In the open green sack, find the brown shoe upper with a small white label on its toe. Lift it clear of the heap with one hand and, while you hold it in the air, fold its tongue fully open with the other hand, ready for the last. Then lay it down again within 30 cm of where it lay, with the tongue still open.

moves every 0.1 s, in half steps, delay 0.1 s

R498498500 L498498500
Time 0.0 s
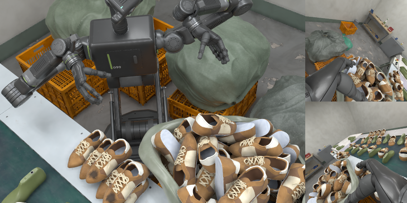C548 R431755499586549485479507402096t515488623i521606624m504606625r487607622l472604602e334779521 L534751525502544410411460479096t515512623i521394624m504394625r487393622l472396602e569744605

L501500496500502498500
L504502491501506496500e506512501
L511506480501514494500e510524500
L517508469500520490500e517540498
L522512458501528486500e525558489
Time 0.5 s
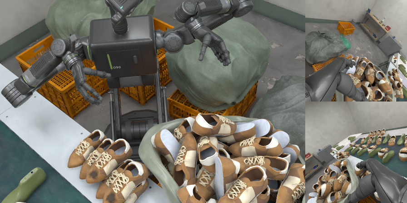C548 R430755498586549485479507402096t515488623i521606624m504606625r487607622l472604602e334779521 L536752522496545411408464486096t515512623i521394624m504394625r487393622l472396602e571748605

L525516453502532482500e534584469
L528518451502536482500e536614441
R500500500 L524522450503538480500
L520524451503538480500e515662380
L517528455505536481500e497644397
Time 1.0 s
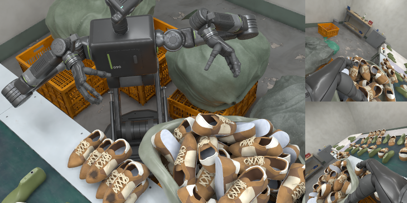C548 R431755499586549485479507402096t515488623i521606624m504606625r487607622l472604602e334779521 L541757511478548415403477512096t515512623i521394624m504394625r487393622l472396602e578770594

L519534463505534481500e486620443
L515532469503536480500e482600471
L515534473503536480500e482582496
L512534474503536480500e482572500
L509538478503536480500e479570501
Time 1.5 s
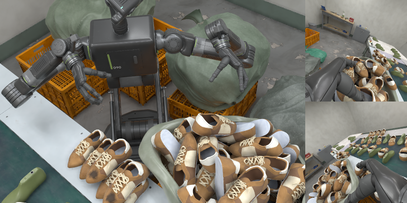C548 R431755498586549485479507402096t515488623i521606624m504606625r487607622l472604602e334779521 L545766503462556427409492541096t515512623i521394624m504394625r487393622l472396602e575799579

L508540481502536482500
L508544485502538482500
L507546489503538480500
L508548492503536480500
L507550496503536480500
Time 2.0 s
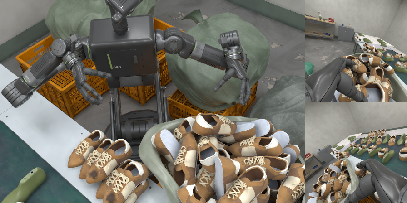C548 R431755498586549485479507402096t515488623i521606624m504606625r487607622l472604602e334779521 L547777499450565442426504567096t515512623i521394624m504394625r487393622l472396602e570814579

L506548499502534482500
L504544501502532484500
L503534503501524486500
L501522502502516490500
L500510502501508494500
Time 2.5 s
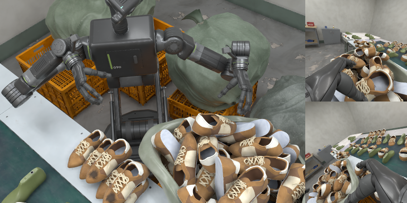C548 R431755498586549485479507402096t515488623i521606624m504606625r487607622l472604602e334779521 L549789499446573457447511584096t515512623i521394624m504394625r487393622l472396602e565823582

L498502501500504498500
hold
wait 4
L497494503
hold
hold
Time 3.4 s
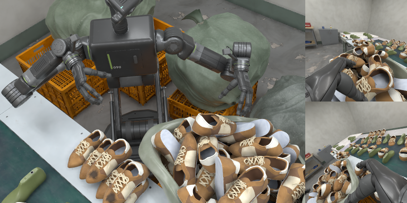C548 R431755498586549485479507402096t515488623i521606624m504606625r487607622l472604602e334779521 L549789499446573458449511585096t515512623i521394624m504394625r487393622l472396602e565823582

hold
L492508498
L486522497
L477544493
L472560489e467546511
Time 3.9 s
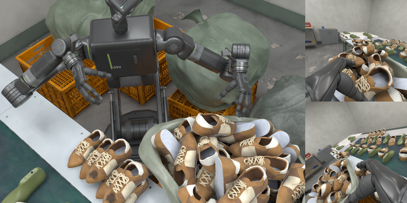C548 R431755498586549485479507402096t515488623i521606624m504606625r487607622l472604602e334779521 L548792499446573458449511585096t515512623i521394624m504394625r487393622l472396602e564825583

L468570486e462550512
L469568485e462546514
L473556485500500498500e468534513
L476546486
L482534490
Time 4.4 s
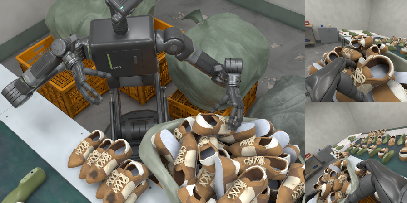C548 R431755498586549485479507402096t515488623i521606624m504606625r487607622l472604602e334779521 L541808495447574459449511585096t515512623i521394624m504394625r487393622l472396602e556835586

L485526492
L491512496
L494504499
hold
L500498502
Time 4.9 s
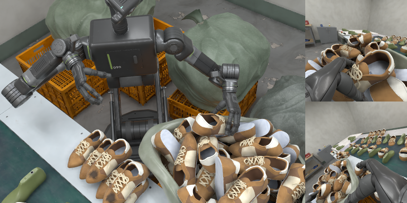C548 R431755498586549485479507402096t515488623i521606624m504606625r487607622l472604602e334779521 L539813493447574459449511585096t515512623i521394624m504394625r487393622l472396602e553838587

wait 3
R502496500 Lt500496501i500505501m500505500r500505500l500503502
R509492496499498504500
R521488490497494505500 Lt500496501i500505501m500505500r500505500l500503502
R530486486496492509500 Lt500494500i500505500m500505500r500505500l500504502
R537482484495492511500 Lt500494500i500505500m500505500r500505500
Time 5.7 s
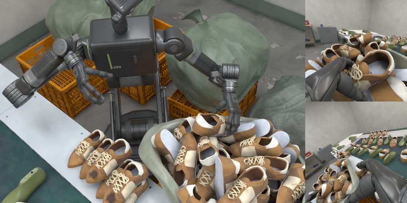C548 R433754497585551487481505402096t515488623i521606624m504606625r487607622l472604602e336778519 L539812493447574459449511585093t515508624i521400626m504399625r488399622l472399604e553838587

R541478481495492511500 Lt500495500i500504500m500505500r500505500l500503501
R546476480495490511500 Lt500495500i500505500m500505500r500505500
R546476478495490513500 L498496501t500499500i500505500m500505500r500505500
R544476477495490513500 L498494501t500492501i500503500m500502500r500505500l500504502
R544478479495490513500 Lt500475501i500509501m500504500l500505503
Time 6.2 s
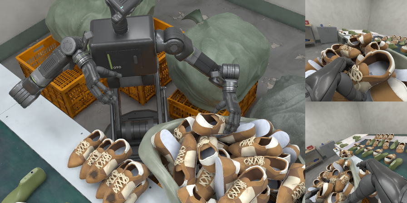C548 R444749492580560491489500401096t515488623i521606624m504606625r487607622l472604602e346771513 L539813493447574459449511585082t515503624i521407625m504406625r488407622l472403606e553838587

R546478480495490511500 L500494502t502460498i500516501m500508500r500505500
R546478480495490511500 L500494502t502457496i500520501m500511500r500506500
R544476479495490513500 L500492502t501459495i499522500m500512499l501501500
R544476479495490513500 L497488503
R544476479495490511500 L499480504m501513499r501507500
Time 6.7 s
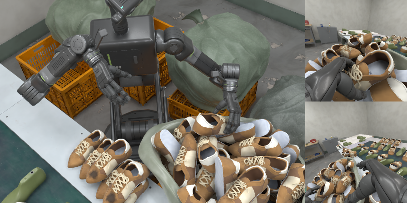C548 R456745486573568496498496400096t515488623i521606624m504606625r487607622l472604602e358764509 L539812493447574459449511585078t516499625i521406625m503405625r487407621l473410609e553838587

R546476480493490511500 L499468504500500500500
R544476479493490513500 L499448504
R546476480493490513500 L495432505500502498500e536458467
R546476480495492513500 L483418502501506494500e545440457
R546478480495492511500 L465412500501512488500
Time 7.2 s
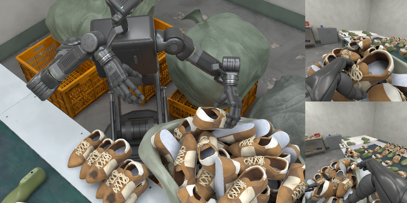C548 R467740481565576499508492401096t515488623i521606624m504606625r487607622l472604602e370756507 L539801494447574459450511586078t516499625i520406625m504405625r487407621l474412609e558832583

R544478479495490511500 L442408495502518482500
R543480481495490511500 L424414493503524478500
R538486486496492509500 L424428493503522478500
R535496492496496507500 L433442495500520482500
R530500495497496505500 L442450495500518484500e517414469
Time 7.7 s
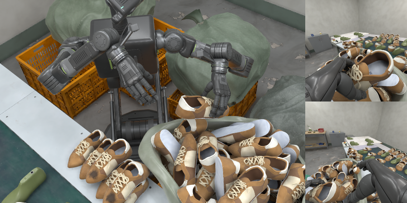C548 R478736476558582501516490402096t515488623i521606624m504606625r487607622l472604602e383749508 L525783492454583469466515593078t516499625i520406625m504405625r487407621l474412609e572806573

R538510496 L444454493501518486500t499460495i500522500e503436451
R548524499498498501500 L446454494501516486500
R553538502 L454462495501512488500
R547538503 L468474497500508492500
R536530506500500500500 L484486500
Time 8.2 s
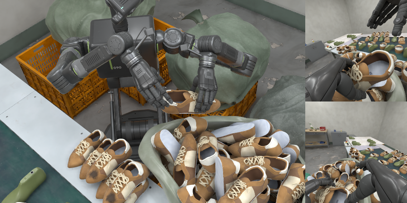C548 R489742475555583501519489402096t515488623i521606624m504606625r487607622l472604602e392749509 L513773491461589476479517596078t515499625i521406625m504405625r488407621l474412609e571792559

R525520508
R511510505
hold
hold
hold
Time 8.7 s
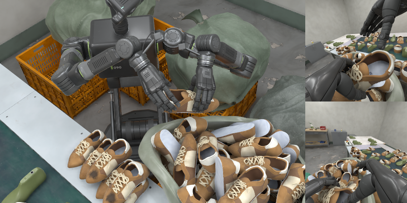C548 R494746476555583501519489402096t515488623i521606624m504606625r487607622l472604602e395751508 L512773491461589476481518597078t515499625i521406625m504405625r488407621l474412609e570792556

hold
hold
hold
R497496503
R497494505
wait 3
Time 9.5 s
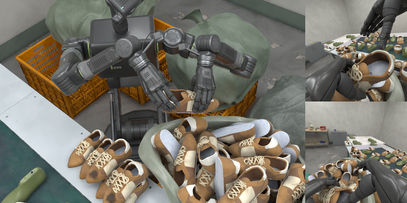C548 R494746476555583501519489402096t515488623i521606624m504606625r487607622l472604602e395751508 L512773491461589476481518597078t515499625i521406625m504405625r488407621l474411609e570792556

R504510501e496492501
R510526500e493490503
R518544500500498502500e498502500
R525554500e509506498
R527556498500498502500e506504499
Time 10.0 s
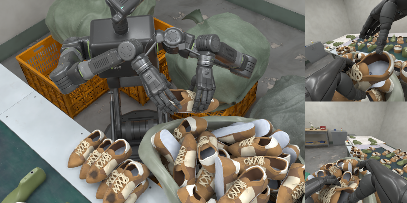C548 R496750476555584501519489402096t515488623i521606624m504606625r487607622l472604602e394750509 L512772491461589476481518597078t515499625i521406625m504405625r488407621l473411609e570791556

R523548499e506494501
R518534502e507486506
R519522505e512480509
R521508507e518480510
R521498507e520482511
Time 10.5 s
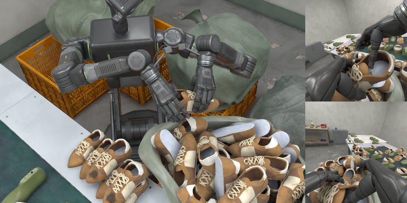C548 R502761475554584501520489403096t515488623i521606624m504606625r487607622l472604602e395748509 L512772491461589476481518597078t515499625i521406625m504405625r488407621l473411609e570791556

R517488506e518480512
R513478507e520478513 Lt502460495r500508501
R512478509e517478514
R514480509t503500500e521478515
R515482508500500500500t504500501e521478515 Lr500506500
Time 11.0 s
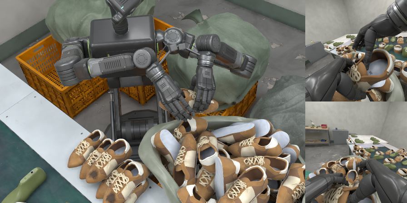C548 R506759476554584501520489403096t512487623i521606624m504606625r487607622l472604602e399743512 L512773491461589476480517597078t514499625i521406625m504405625r487407622l473411609e570792556

R515486508t505501501e521480515
R509488506t506501501e513482513
R499488506t506502501e506482512
R483478502t505502501e493474513
R469464501t504501501e480466516
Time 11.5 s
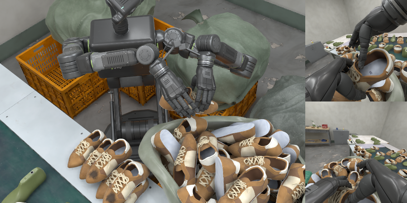C548 R509756477554584502521489403096t515487623i521606624m504606625r487607622l472604602e402738515 L512773491461589476481518597078t514499625i521406625m504405625r487408622l473410609e570792556

R457448500t499500500e474468515
R451440501e469466518
R449438500t497499500e468464521
R453442499e473470518
R469460501
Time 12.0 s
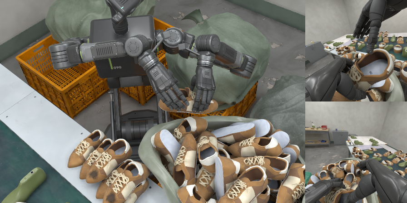C548 R499743477554584501520489403096t516488623i521606624m504606625r487607622l472604602e393728520 L512773491461589476481518597078t515499625i521406625m504405625r487408622l473410609e570792556

R485480503
R495494503
hold
hold
hold
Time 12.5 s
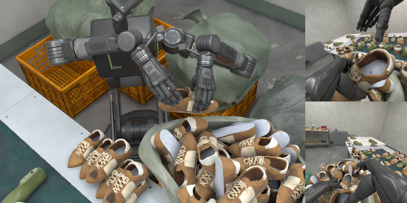C548 R496740477554584502520489403096t515488623i521606624m504606625r487607622l472604602e392728521 L512773491461589476481518597078t515499625i521406625m504405625r487408622l473410609e570792556

R487496505 L507504504500498502500
R476494507 L519514505499494506500
R461490507 L535526508500490508500
R452488511 L545532510500486510500e532492600
R446488510 L547536509500486510500e530486608
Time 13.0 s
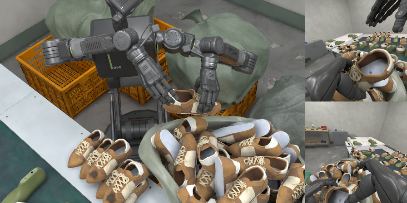C548 R491739477554584501520489403096t515488623i521606624m504606625r487607622l472604602e388727521 L517776491459587474475517595078t515499625i521406625m504405625r487408622l473410609e573793563

R450488511 L541532508498486510500e516508580
R453490508 L539530507498488510500e497548540
R455490508 L539532507500486510500e486576517
R455490508 L541532508500486510500e479582512
R444488512 L547542509500484510500
